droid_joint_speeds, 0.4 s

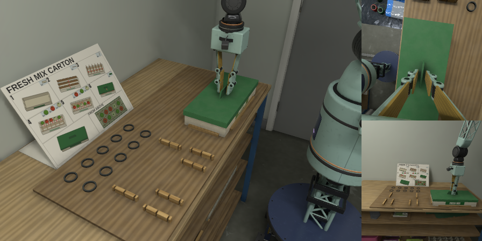R joints -19 25 136 1 19 -72, 512 169 114, 0 1 -100, 100 0 0, 26. Torso joints 147. Base. Camera 161 1184 695, 39 -72 -58, -88 -48 1

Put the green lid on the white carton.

[0.00, -0.25, -0.09, -0.01, 0.34, 0.02, 0.85, 0.000, 0.000, 0.000, 0.000]
